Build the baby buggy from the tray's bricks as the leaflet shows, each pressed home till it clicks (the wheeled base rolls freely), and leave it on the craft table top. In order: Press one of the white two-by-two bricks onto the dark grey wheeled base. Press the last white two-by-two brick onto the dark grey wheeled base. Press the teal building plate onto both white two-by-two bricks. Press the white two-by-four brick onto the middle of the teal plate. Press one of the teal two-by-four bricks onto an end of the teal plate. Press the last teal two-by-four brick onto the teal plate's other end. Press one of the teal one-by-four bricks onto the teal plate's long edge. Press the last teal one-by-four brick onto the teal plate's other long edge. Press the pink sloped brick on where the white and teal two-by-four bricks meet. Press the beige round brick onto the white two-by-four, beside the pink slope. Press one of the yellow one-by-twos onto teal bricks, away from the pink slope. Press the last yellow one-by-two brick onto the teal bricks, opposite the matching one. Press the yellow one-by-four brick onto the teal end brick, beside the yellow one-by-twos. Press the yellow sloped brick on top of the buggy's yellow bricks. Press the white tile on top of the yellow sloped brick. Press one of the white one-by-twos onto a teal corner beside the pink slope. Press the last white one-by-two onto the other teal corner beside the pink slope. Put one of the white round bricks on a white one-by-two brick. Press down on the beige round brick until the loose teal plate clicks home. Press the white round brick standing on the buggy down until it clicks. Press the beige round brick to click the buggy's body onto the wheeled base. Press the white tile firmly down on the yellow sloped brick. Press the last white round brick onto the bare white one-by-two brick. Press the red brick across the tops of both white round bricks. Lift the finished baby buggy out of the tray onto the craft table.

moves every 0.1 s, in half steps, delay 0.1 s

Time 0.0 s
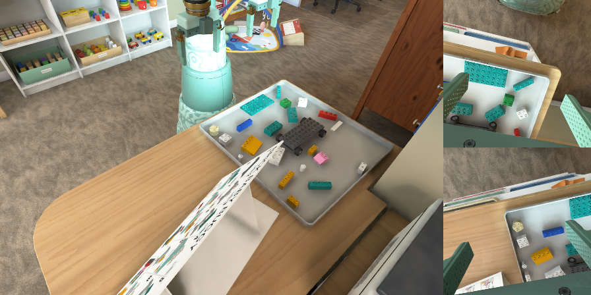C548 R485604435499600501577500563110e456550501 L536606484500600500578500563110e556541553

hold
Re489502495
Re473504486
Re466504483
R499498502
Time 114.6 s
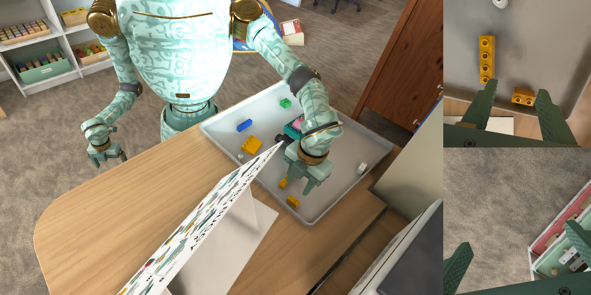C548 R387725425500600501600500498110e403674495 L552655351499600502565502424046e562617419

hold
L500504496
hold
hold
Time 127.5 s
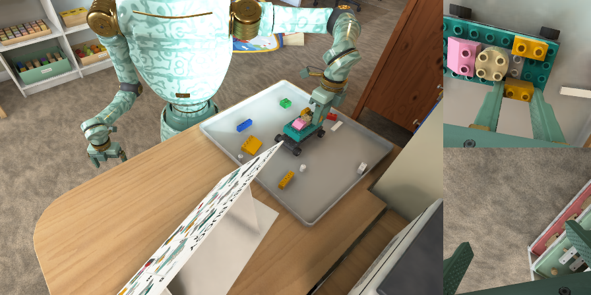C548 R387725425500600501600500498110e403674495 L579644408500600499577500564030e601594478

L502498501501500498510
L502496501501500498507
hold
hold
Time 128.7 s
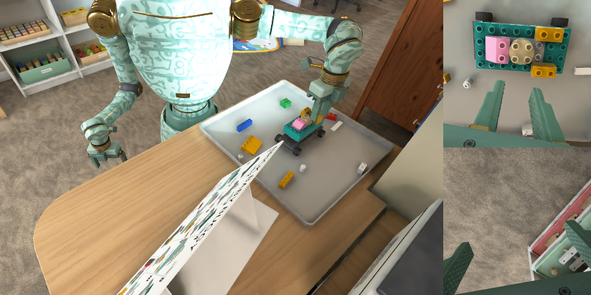C548 R387725425500600501600500498110e403674495 L572634399500600500589500546030e598598464

L448530424498576499500
L451540427500576500500
L451548427500578500500e449554426
L452552430498578499500e442562432
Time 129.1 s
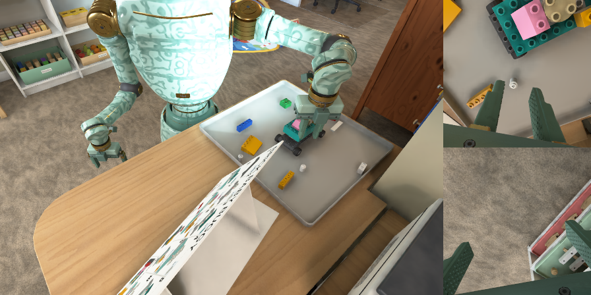C548 R387725425500600501600500498110e403674495 L562639382500600500600500493030e591605446

L453554432498574499500
L458554439498562499500
L465552448498546499500
L479544467498526499500
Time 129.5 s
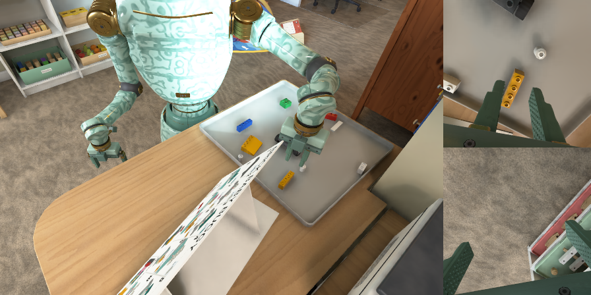C548 R387725425500600501600500498110e404674495 L552650368499600501583501444030e578616432

L491534485
L499518497
L499508502498500499500
hold
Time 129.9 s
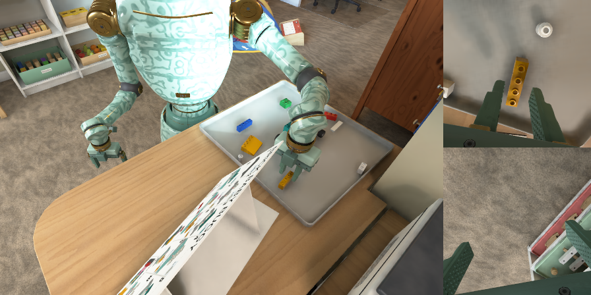C548 R387725425500600501600500498110e403674495 L549657364500600500576501435030e572622429

hold
L500512500
L500526500
L499530502503498499500
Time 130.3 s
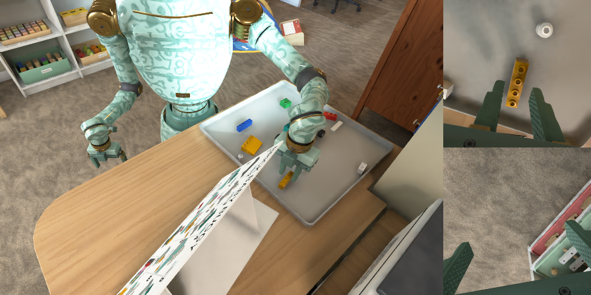C548 R387725425500600501600500498110e403674495 L549658364500600500576500435030e572623430

L499524502
L499514502500500500500
L500506500498500499476
hold
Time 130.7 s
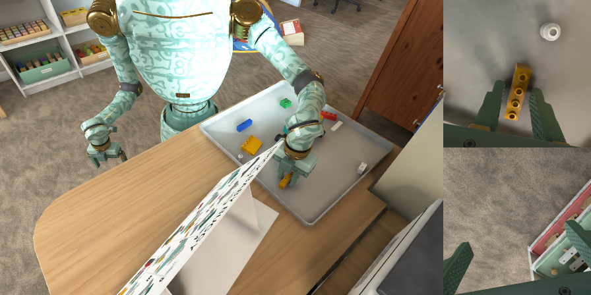C548 R387725425500600501600500498110e403674495 L549664364500600501576500435030e571625430

L499500502500500500500
L499498502
L499494502
L502478505
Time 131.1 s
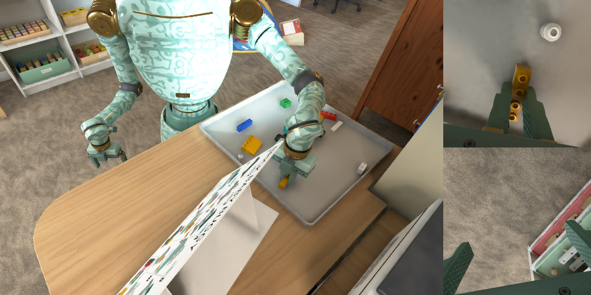C548 R387725425500600501600500498110e403674495 L549664364500600500576500435014e571626430

L506460511500496500500e514482504
L519440532500480500500
L529430554500460500500
L540428571500442500500
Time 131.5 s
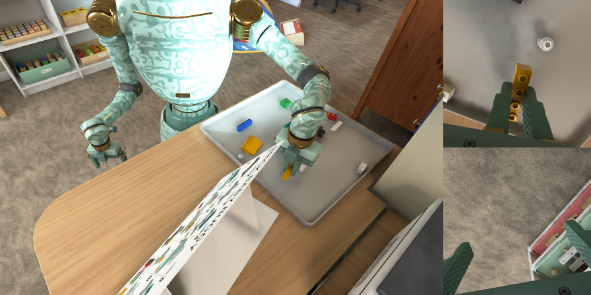C548 R387725425500600501600500498110e403674495 L551654368501600500582499443014e575622432

L541432578501432503500
L544436581501426503500
L547442585501426503500
L549456590502424501500
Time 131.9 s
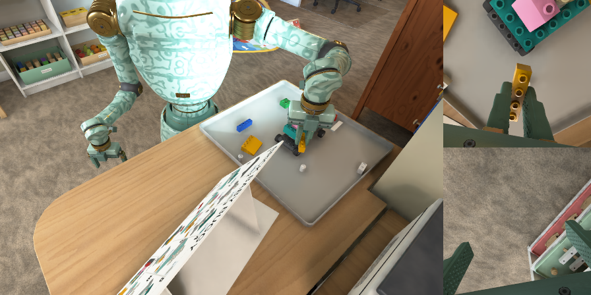C548 R387725425500600501600500498110e403674495 L560641384501600499599499488014e589608445

L551472595502424501500
L552486598501426503500
L553494596501428503500
L548500587502440501500
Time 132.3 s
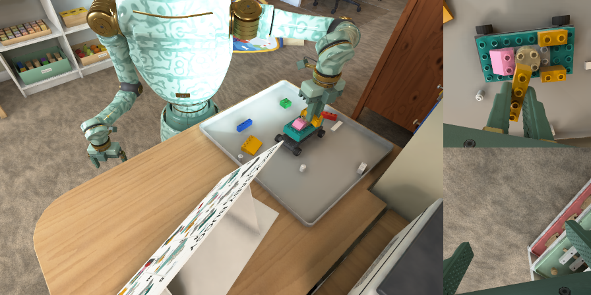C548 R387725425500600501600500498110e403674495 L571635403501600499591500541014e599598465

L539502573502456501500
L528506551502474501500
L517508531
L509506515
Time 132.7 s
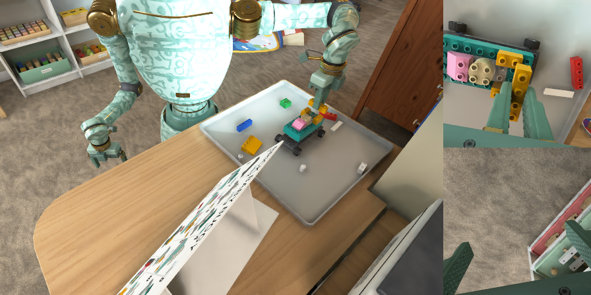C548 R387725425500600501600500498110e403674495 L578636417500600500576500564014e601591484

hold
hold
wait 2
L502512501
L502526501
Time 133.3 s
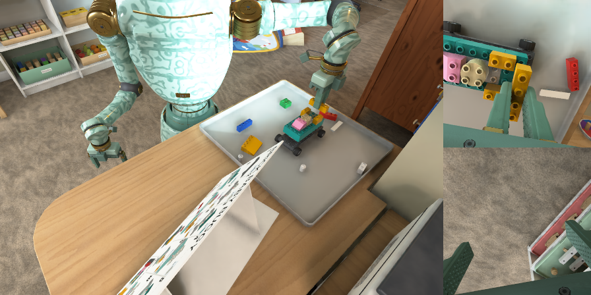C548 R387725425500600501600500498110e403674495 L579637418500600500577499564014e601590486

L500530500
L498526499
L498518499
L499510502
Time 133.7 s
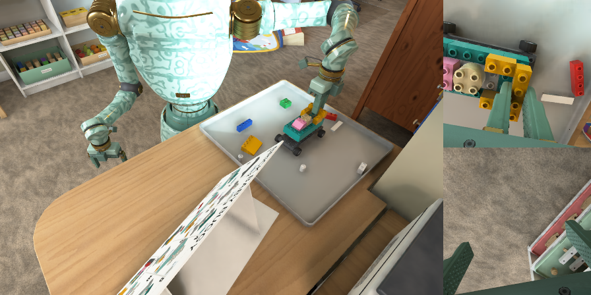C548 R387725425500600501600500498110e403674495 L579642418500600500577499564014e601590486

L497502503
L496504505
L498506504
L499510502
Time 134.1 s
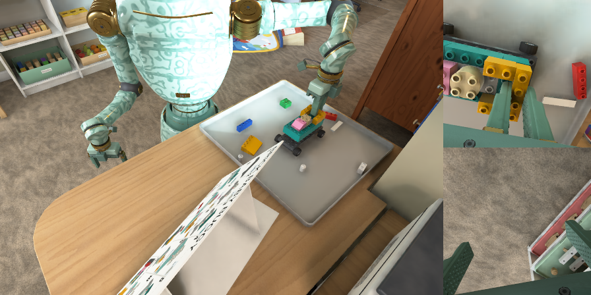C548 R387725425500600501600500498110e403674495 L579644418501600500576500565014e601590487

L499516502501500503500
L500518500
hold
hold
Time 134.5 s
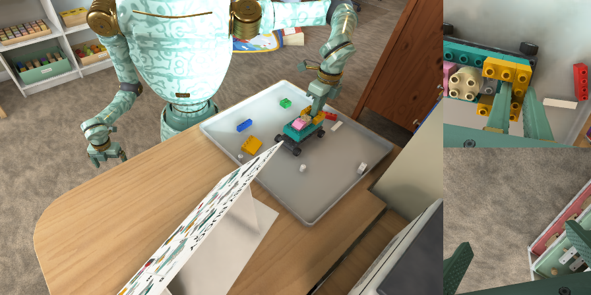C548 R387725425500600501600500498110e404674495 L579645418500600500576500564014e601590487

hold
hold
L501506503
L501498503500500500510
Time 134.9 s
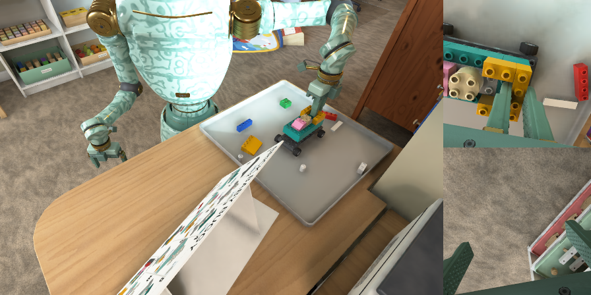C548 R387725425500600501600500498110e404674495 L579645418500600500576500564014e601590487

L501496503500500500507
hold
hold
L500496500
